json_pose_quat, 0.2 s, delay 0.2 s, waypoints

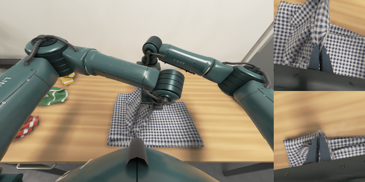R 540 -46 956, 26 6 -96, 1 -100 -6, 5. L 387 -63 955, 49 6 -87, 2 -100 -6, 4. Base. Head 0 43. Camera 112 0 1280, 73 0 -68, 0 -100 0
{"right": {"position": [0.540, -0.046, 0.956], "rotation": [0.029, -0.991, 0.001, -0.132], "gripper": 0.005}, "left": {"position": [0.387, -0.063, 0.955], "rotation": [0.029, -0.967, -0.001, -0.252], "gripper": 0.004}, "base": [0.000, 0.000, 0.000], "head": [0.001, 0.752]}

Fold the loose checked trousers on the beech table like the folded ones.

{"right": {"rotation": [0.022, -0.991, 0.000, -0.134], "gripper": 0.004}, "left": {"rotation": [0.022, -0.968, -0.003, -0.249], "gripper": 0.000}, "base": [0.001, -0.056, -0.001]}
